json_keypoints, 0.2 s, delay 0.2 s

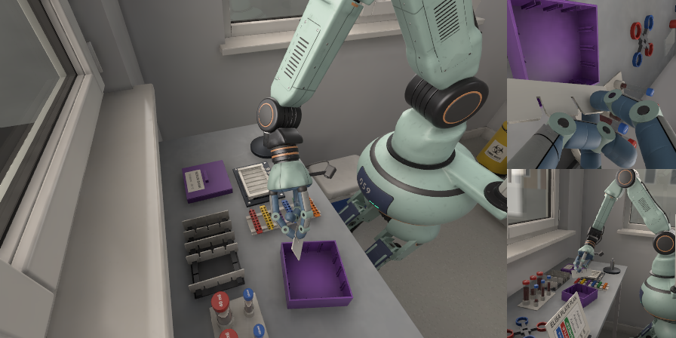R 386 123 133, 9 73 -68, 69 44 57, 13, tips 0 28 103, 7 3 146, -8 3 146. Base. Camera 565 369 595, -23 -68 -69, -95 32 -1
{"arm": {"points": [374.6, 36.1, 214.4, 374.0, 116.0, 123.3, 397.3, 130.8, 142.3], "thumb": [0.0, 28.3, 102.7], "index": [6.6, 3.3, 146.2], "middle": [-7.8, 3.4, 146.4]}, "base": [0.0, 0.0, 0.000]}

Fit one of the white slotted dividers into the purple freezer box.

{"arm": {"points": [354.9, 61.3, 226.6, 361.0, 129.9, 127.8, 370.7, 142.9, 139.5], "thumb": [0.0, 28.4, 102.6], "index": [2.6, 2.7, 144.6], "middle": [-3.3, 2.5, 144.3]}}
